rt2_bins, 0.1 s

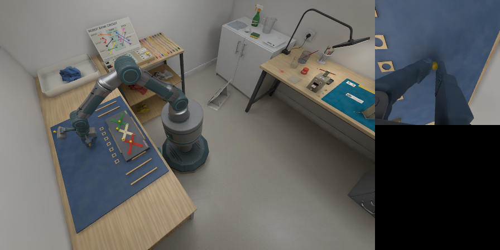R 670 -96 886, 30 -8 -95, 92 -26 31, 13. Base. Camera 406 668 1778, -31 -46 -83, -81 59 -2

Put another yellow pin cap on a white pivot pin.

0 110 131 130 128 128 128 228 128 128 128
